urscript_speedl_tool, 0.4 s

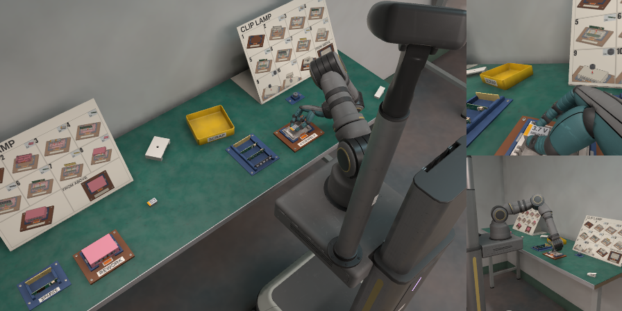R 203 1214 1141, -62 61 -48, -62 -1 79, 6, tips 13 25 104, 13 51 105, 6 38 53. Base. Camera 1252, -1 77 64, 100 1 0

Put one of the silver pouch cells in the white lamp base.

speedl(in_tool([-0.022, 0.002, 0.014, -0.10, -0.03, -0.02]), a=5)
rq_move(255)
set_thumb([0.000, 0.000, 0.000])
set_index([0.000, 0.000, 0.000])
set_middle([0.000, 0.000, 0.000])
set_base([0.000, 0.000, 0.000])
